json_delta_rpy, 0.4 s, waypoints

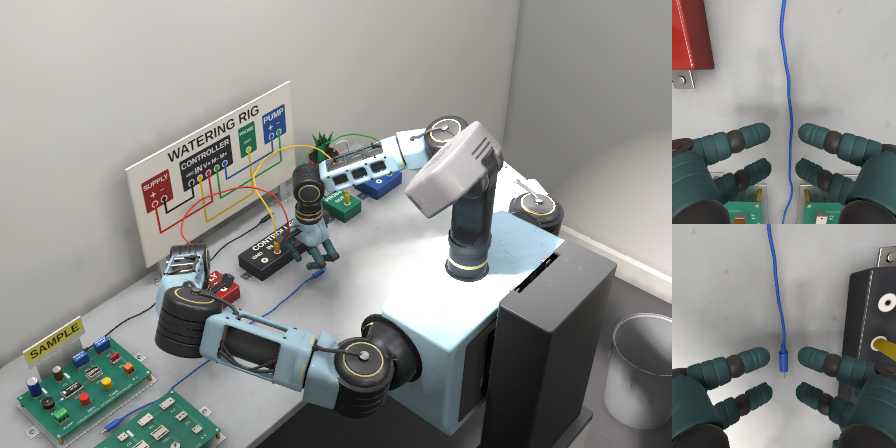R 547 -132 49, 0 3 -100, 100 -6 0, 21, tips 19 -19 109, 19 19 109, -19 18 109, -19 -18 109. L 546 176 48, 0 -2 -100, -100 0 0, 21, tips 19 19 109, 19 -19 109, -19 -19 109, -19 18 109. Base. Camera -481 855 1340, 53 -56 -64, -73 -68 -2

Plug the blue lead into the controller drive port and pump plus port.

{"right": {"position": {"x": -0.7, "y": 0.3, "z": -5.5}, "rotation": {"roll": -1.7, "pitch": 0.0, "yaw": 1.3}, "thumb": {"thumb_x": 0.0, "thumb_y": 0.0, "thumb_z": -0.1}, "index": {"index_x": 0.0, "index_y": 0.1, "index_z": -0.1}, "middle": {"middle_x": 0.0, "middle_y": 0.0, "middle_z": -0.1}, "ring": {"ring_x": 0.0, "ring_y": 0.0, "ring_z": -0.1}}, "left": {"position": {"x": -0.4, "y": 0.9, "z": -5.2}, "rotation": {"roll": 1.4, "pitch": -0.1, "yaw": -0.5}, "thumb": {"thumb_x": 0.0, "thumb_y": 0.0, "thumb_z": -0.1}, "index": {"index_x": 0.0, "index_y": 0.5, "index_z": -0.2}, "middle": {"middle_x": 0.0, "middle_y": -0.1, "middle_z": -0.1}, "ring": {"ring_x": 0.0, "ring_y": -0.6, "ring_z": -0.1}}, "base": {"forward": 0.0, "left": -0.2, "turn_left": 0.0}}
